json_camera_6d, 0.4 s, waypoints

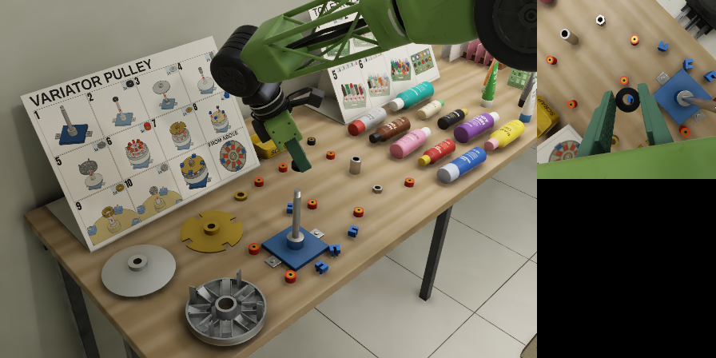R 67 -29 1040, 44 67 60, 21 57 -80, 31. Base. Camera 1495, 0 -82 -58
{"arm": {"position": [0.067, -0.029, 1.040], "rotation": [0.874, -0.474, -0.106, 0.211, 0.568, -0.795], "gripper": 0.031}, "base": [0.000, 0.000, 0.000]}

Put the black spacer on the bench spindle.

{"arm": {"position": [0.058, 0.000, 0.933], "rotation": [0.874, -0.475, -0.106, 0.210, 0.564, -0.799], "gripper": 0.021}, "base": [0.000, 0.000, 0.000]}
